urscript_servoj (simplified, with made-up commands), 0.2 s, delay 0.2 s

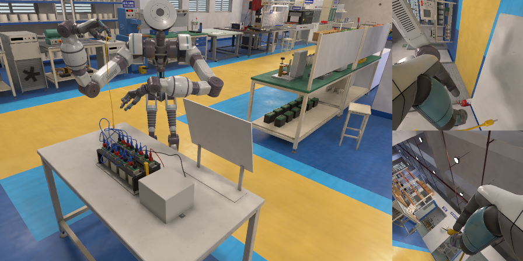R joints 67 39 20 109 116 -84 -36, 566 -329 698, 45 73 -52, -7 61 79, 0, tips 22 44 153, 25 71 154, 9 55 79. L joints 86 22 -77 106 95 -43 -95, 571 -265 253, 43 -65 -62, 83 55 -1, 18, tips 22 -32 153, 23 -84 155, 9 -55 92. Torso joints 494. Base. Camera 2305 -80 920, -88 15 -44, 16 99 3
right: servoj([1.1769, 0.6823, 0.3443, 1.9005, 2.0283, -1.4611, -0.6297])
right: rq_move(255)
right: set_thumb([0.022, 0.044, 0.153])
right: set_index([0.025, 0.071, 0.154])
right: set_middle([0.009, 0.055, 0.079])
left: servoj([1.4925, 0.3831, -1.3428, 1.8530, 1.6522, -0.7578, -1.6522])
left: rq_move(217)
left: set_thumb([0.022, -0.032, 0.153])
left: set_index([0.023, -0.084, 0.155])
left: set_middle([0.009, -0.055, 0.092])
set_torso([0.494])
set_base([0.000, 0.000, 0.0000])

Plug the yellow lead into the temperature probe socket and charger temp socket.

right: set_thumb([0.024, 0.057, 0.149])
right: set_index([0.026, 0.060, 0.151])
left: set_thumb([0.022, -0.031, 0.153])
left: set_middle([0.009, -0.054, 0.091])
set_base([0.000, 0.000, 0.0001])
